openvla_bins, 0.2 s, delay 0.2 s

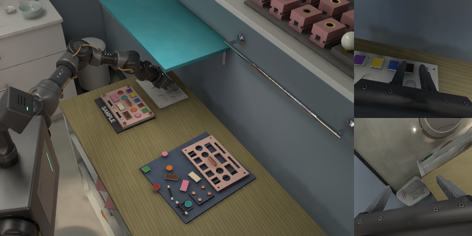R -56 501 967, 0 72 69, -14 -69 71, 110. L -13 -161 1959, 64 25 73, 49 60 -63, 32. Base. Camera 1289, 0 -72 -69

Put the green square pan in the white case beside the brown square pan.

128 128 128 128 128 128 255 120 149 100 129 145 145 83 128 128 128
